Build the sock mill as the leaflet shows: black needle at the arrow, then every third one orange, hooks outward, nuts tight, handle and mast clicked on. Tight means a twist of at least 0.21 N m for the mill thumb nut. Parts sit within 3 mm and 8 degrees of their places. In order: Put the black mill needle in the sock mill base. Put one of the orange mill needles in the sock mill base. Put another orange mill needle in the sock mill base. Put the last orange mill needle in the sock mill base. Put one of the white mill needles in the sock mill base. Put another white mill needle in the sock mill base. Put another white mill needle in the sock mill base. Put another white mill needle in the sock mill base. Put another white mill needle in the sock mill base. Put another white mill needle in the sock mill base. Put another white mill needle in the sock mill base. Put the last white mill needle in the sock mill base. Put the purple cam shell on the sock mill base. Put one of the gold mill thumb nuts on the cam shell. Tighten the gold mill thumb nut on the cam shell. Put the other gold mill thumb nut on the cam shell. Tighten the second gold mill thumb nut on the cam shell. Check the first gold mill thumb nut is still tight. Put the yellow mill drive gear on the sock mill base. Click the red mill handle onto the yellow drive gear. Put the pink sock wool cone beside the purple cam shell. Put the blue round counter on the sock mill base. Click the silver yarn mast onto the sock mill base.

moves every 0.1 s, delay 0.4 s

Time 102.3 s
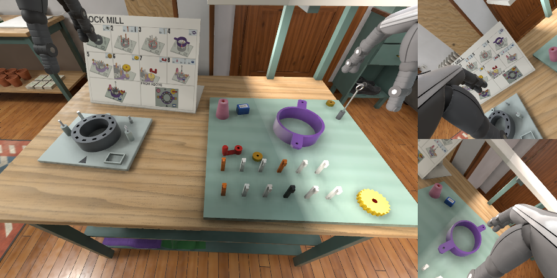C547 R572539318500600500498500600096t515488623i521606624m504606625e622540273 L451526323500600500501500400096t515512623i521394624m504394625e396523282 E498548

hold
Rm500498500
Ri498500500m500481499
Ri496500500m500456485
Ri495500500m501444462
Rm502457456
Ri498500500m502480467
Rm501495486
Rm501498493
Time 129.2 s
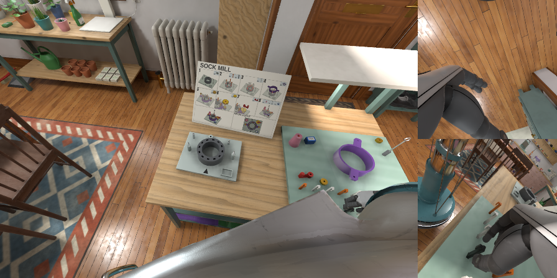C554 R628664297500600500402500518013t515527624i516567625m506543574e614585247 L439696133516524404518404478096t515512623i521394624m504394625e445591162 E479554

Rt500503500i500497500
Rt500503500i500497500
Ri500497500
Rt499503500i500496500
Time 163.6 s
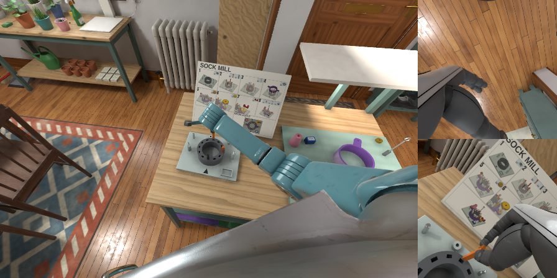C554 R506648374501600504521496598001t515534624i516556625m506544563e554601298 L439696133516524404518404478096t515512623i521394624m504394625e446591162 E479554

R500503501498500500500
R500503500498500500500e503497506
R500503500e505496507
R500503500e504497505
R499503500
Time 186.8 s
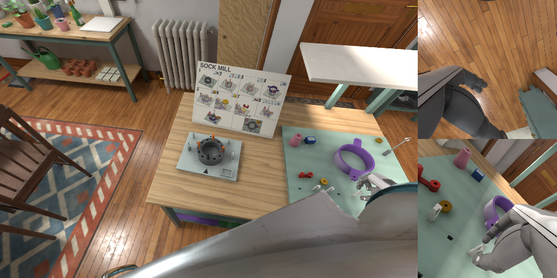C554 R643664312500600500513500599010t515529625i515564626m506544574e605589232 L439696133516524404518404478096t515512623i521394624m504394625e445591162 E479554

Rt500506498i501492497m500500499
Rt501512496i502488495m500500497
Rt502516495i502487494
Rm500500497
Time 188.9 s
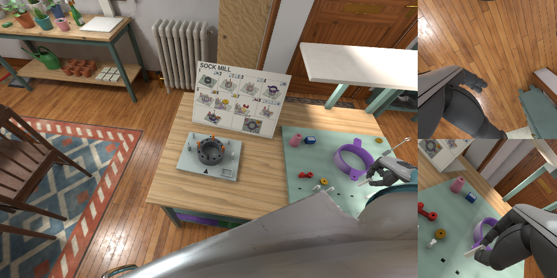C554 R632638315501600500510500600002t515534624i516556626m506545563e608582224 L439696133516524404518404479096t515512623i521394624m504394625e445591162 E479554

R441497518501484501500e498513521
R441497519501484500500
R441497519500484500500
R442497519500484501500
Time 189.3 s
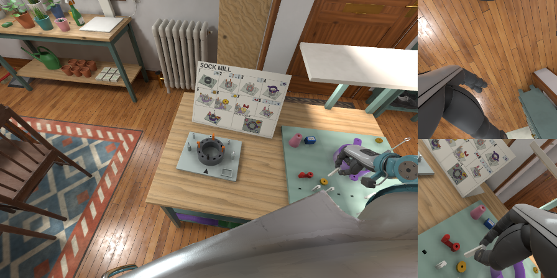C554 R607635323501600501492499600002t515534624i516556626m506545562e607585227 L439696133516524404518404478096t515512623i521394624m504394625e445591162 E479554

R442497519501484501500
R441497518501484501500
R441498518500484501500
R442498519500485501500e483515544
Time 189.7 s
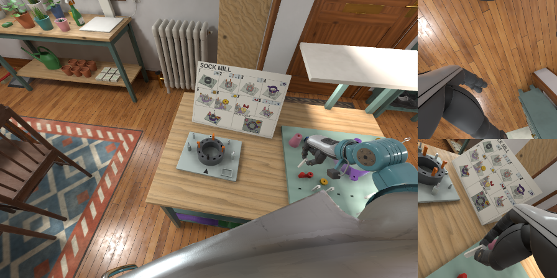C554 R582633331501600502469499595002t515534624i516556626m506545562e606591238 L439696133516524404518404478096t515512623i521394624m504394625e445591162 E479554

R442499519500485501500e476515543
R441500519501486501500
R441502519501488501500
R443505518500490502500
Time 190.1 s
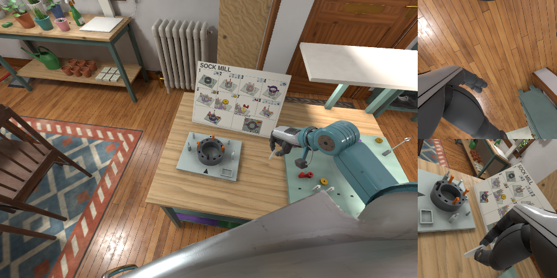C554 R556632339500600502448498585002t515534624i516556626m506545562e604596255 L439696133516524404518404478096t515512623i521394624m504394625e445591162 E479554

R446510517500493501500
R458517513500496501500
R477525507
R492529502
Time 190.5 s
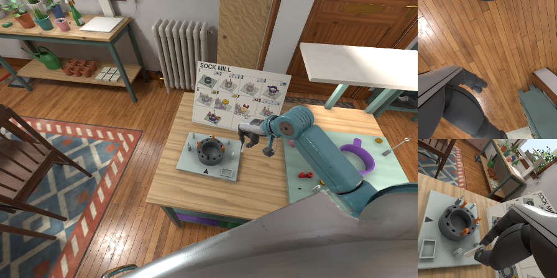C554 R531633347499600503431497573002t515534624i516556626m506545562e592602274 L439696133516524404518404479096t515512623i521394624m504394625e445591162 E479554

R499528500
R501520500501500500500
R501509500
hold
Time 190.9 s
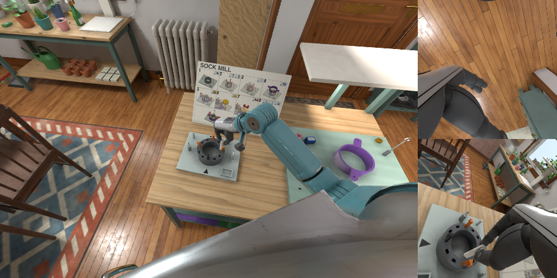C554 R513640352498600502426497568002t515534624i516556626m506545562e579605282 L439696133516524404518404479096t515512623i521394624m504394625e446591162 E479554

hold
hold
R499501499
R499503499499501499500
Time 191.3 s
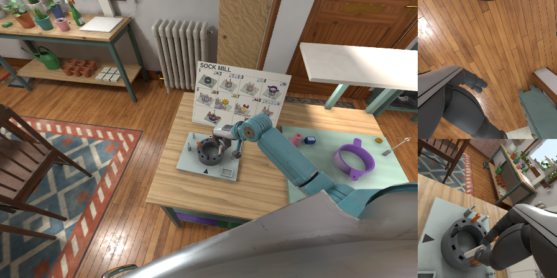C554 R513648352498600503426497567002t515534624i516556626m506545562e578606280 L439696133516524404518404478096t515512623i521394624m504394625e445591162 E479554

R499503498498501498500
R499503499499501498500
R499503499
R500503500
hold
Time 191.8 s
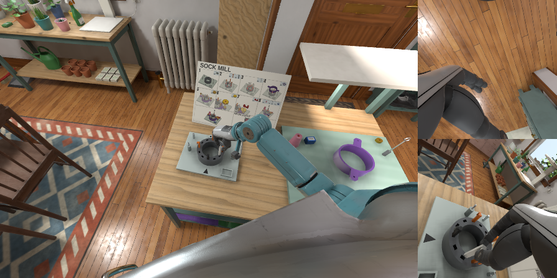C554 R513649352499600502427498568002t515534624i516556626m506545562e577606280 L439696133516524404518404478096t515512623i521394624m504394625e445591162 E479554

R500502500
R500503500
R500504500
R500504500
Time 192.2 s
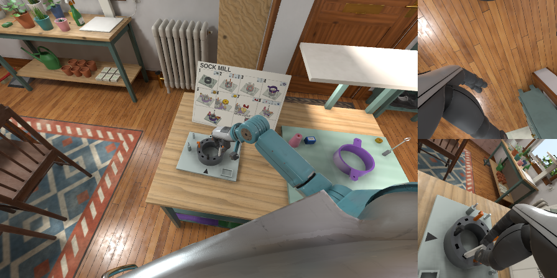C554 R513650352500600501427499569002t515534624i516556626m506545562e576606280 L439696133516524404518404478096t515512623i521394624m504394625e445591162 E479554

R500503500
R500504500
R500505500
R500506500
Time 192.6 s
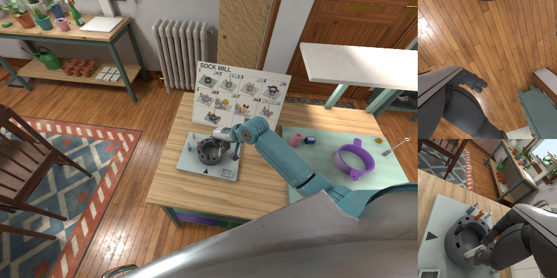C554 R513651352500600501427499569002t515534624i516556626m506545562e576606280 L439696133516524404518404478096t515512623i521394624m504394625e445591162 E479554

R500506500
R500506500
R500506500
R500506500
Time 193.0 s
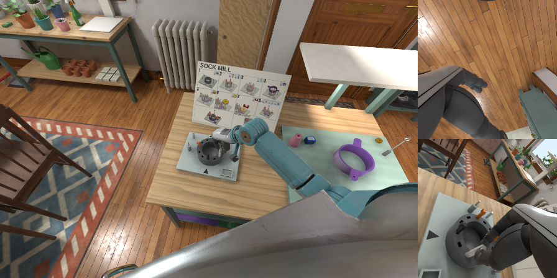C554 R513653352500600501427499569002t515534624i516556626m506545562e576607280 L439696133516524404518404478096t515512623i521394624m504394625e445591162 E479554

R500506500
R500505500
R500504500
R500503500t503514496
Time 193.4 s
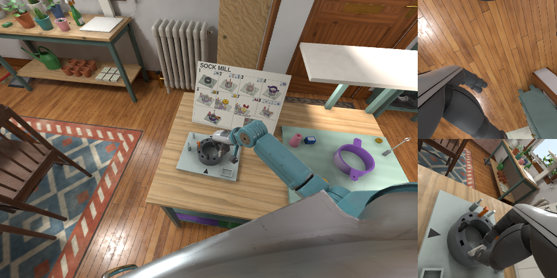C554 R513656352500600501427499569002t515534624i516556626m506545562e576607280 L439696133516524404518404478096t515512623i521394624m504394625e445591162 E479554

hold
hold
Rt501507498i501493498
Rt499500500i500499500
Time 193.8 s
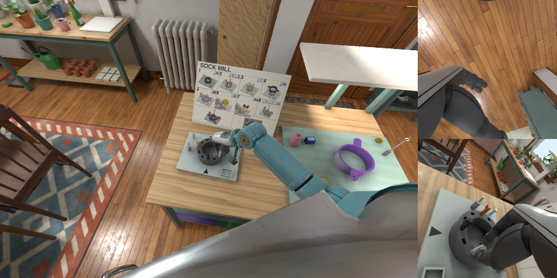C554 R513658352500600501427499569002t515534624i516556626m506545562e575607279 L439696133516524404518404478096t515512623i521394624m504394625e445591162 E479554

Rt500499500i500501500
Rt500498500i500501500
Rt500498500i500502500
Rt500498500i500503500
Rt500492500i499511499m500499504
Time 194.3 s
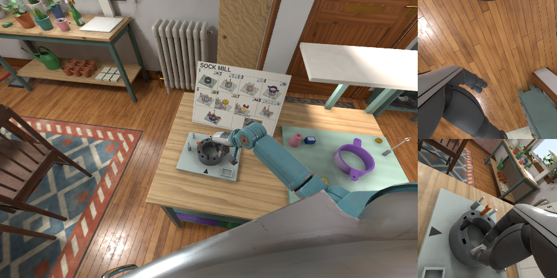C554 R513658352500600501427499569003t515533624i516556626m506545562e575607279 L439696133516524404518404478096t515512623i521394624m504394625e445591162 E479554

Rt500493500
Rt500496500m500499508
Rm500500505
Rt500501500m500500503
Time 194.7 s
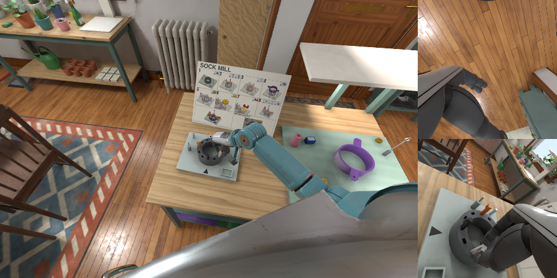C554 R513658352500600501427499569006t515530625i516558626m506545562e575607279 L439696133516524404518404478096t515512623i521394624m504394625e445591162 E479554

Rm500500502
Rm500500502
hold
Rm500500502
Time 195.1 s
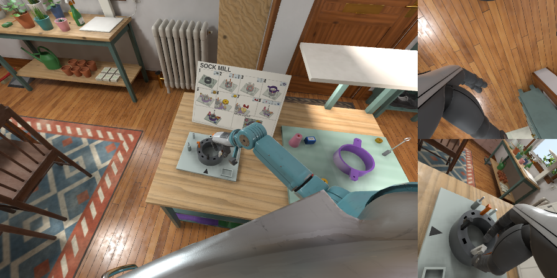C554 R513658352500600501427499569016t515525625i515569625m506544569e575607279 L439696133516524404518404478096t515512623i521394624m504394625e445591162 E479554

Rm500500502
Rm500500502
R500494500m500500502
R500484500
R505473500
R512464501500501500500e510497503
R522459502499502500500e515495503
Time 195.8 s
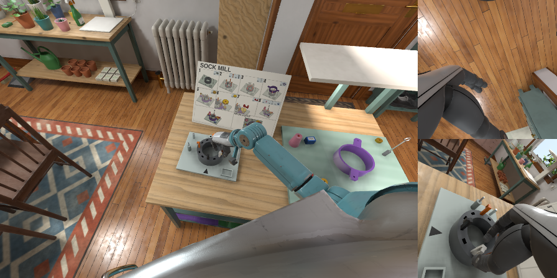C554 R513658352500600501427499569016t515525625i515569625m507543573e575607279 L439696133516524404518404479096t515512623i521394624m504394625e445591162 E479554

R532457504499504500500
R539457505500505500500
R543459505500506500500
R545461504499508500500
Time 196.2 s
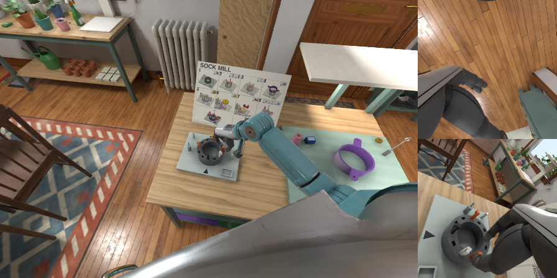C554 R516645352500600501428499569016t515525625i515569625m507543574e578606280 L439696133516524404518404478096t515512623i521394624m504394625e446591162 E479554

R546462503499509500500
R548465502499510500500
R551470499499510500500
R554478495500511499500e522489483
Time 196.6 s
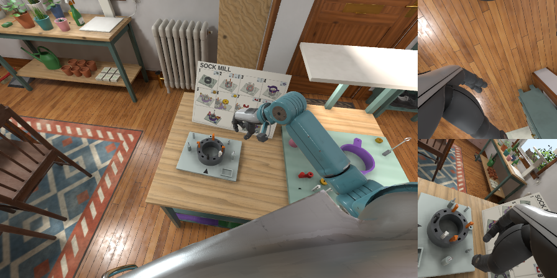C554 R533627354500600501434499575016t515525625i515569625m507543574e589601281 L439696133516524404518404479096t515512623i521394624m504394625e445591162 E479554

R556486492500511499500e518493476
R557495487499511500500e514496469
R556505484499511500500
R554513480500511499500
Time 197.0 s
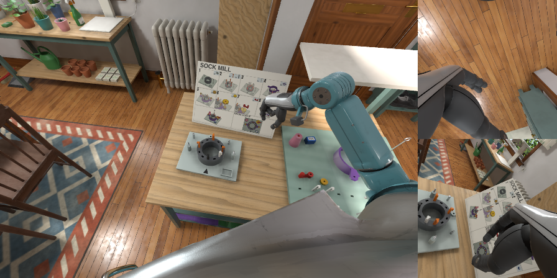C554 R555613354499600501446499584016t515525625i515569625m507543574e601595279 L439696133516524404518404479096t515512623i521394624m504394625e446591162 E479554

R552520477500511499500
R550523475499511499500
R549524473499511499500
R548523471500511499500
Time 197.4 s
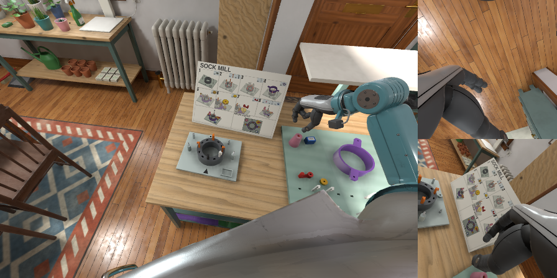C554 R577614346499600501460499592016t515525625i515569625m507543574e605595264 L437698131515524404518404478096t515512623i521394624m504394625e443593160 E479554

R547521469500511499500
R546520467499511500500
R545519466499511500500
R545517465500511499500
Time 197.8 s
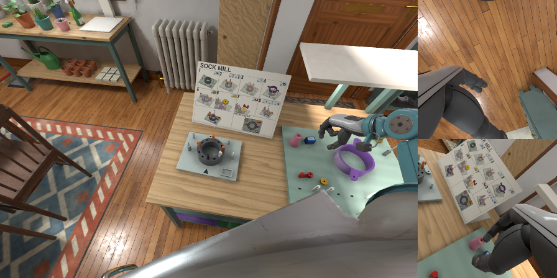C554 R598623335500600500476500597016t515525625i515569625m507543574e604596246 L437698131515524404518404478096t515512623i521394624m504394625e443593160 E479554

R544515463500511499500e489498477
R542516461500510500500
R541517461500509500500
R541519462499509499500
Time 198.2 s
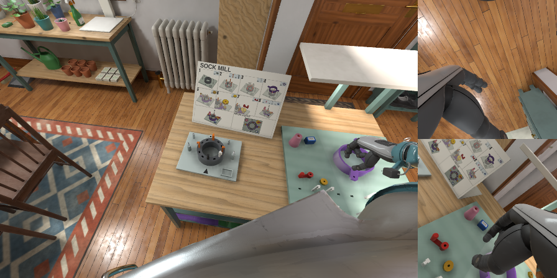C554 R618631321500600500492500600016t515525625i515569625m507543574e600595232 L437698131515524404518404478096t515512623i521394624m504394625e443593160 E479554

R539524463499507499500
R533528468500505500500
R525532475500504500500
R517531484
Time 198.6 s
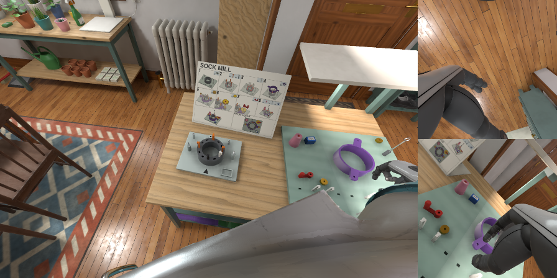C554 R639637307500600500506500600016t515525625i515569625m507543574e599591225 L439696133516524404518404478096t515512623i521394624m504394625e446591162 E479554

R509528492
R503519497
R501508499
hold
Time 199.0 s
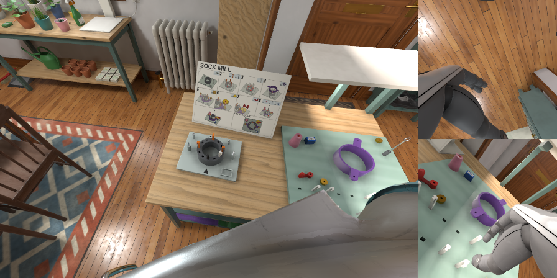C554 R652649294499600500514500599016t515525625i515569625m507543574e598590224 L439696133516524404518404478096t515512623i521394624m504394625e445591162 E479554

hold
R499506501500499500500
R499513502500498500500
R500515502
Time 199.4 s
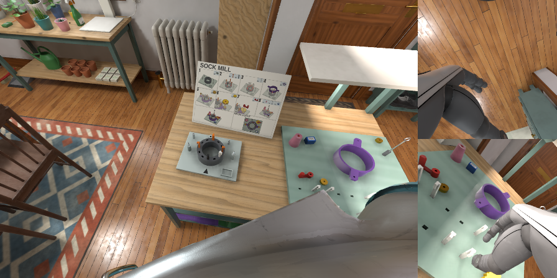C554 R653656292500600500514500599016t515525625i515569625m507543574e598592226 L439696133516524404518404478096t515512623i521394624m504394625e445591162 E479554

R500515500500499499500
R500512500
R500509500
R500505500
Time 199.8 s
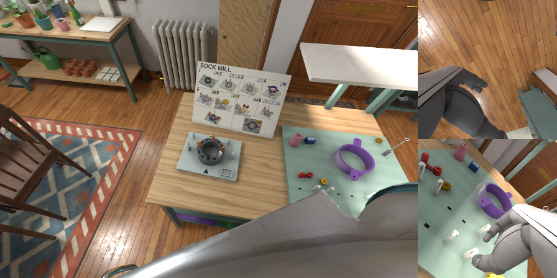C554 R653659293500600500512500599016t515525625i515569625m507543574e598593228 L439696133516524404518404479096t515512623i521394624m504394625e445591162 E479554

hold
hold
hold
Rt500506500i500496500
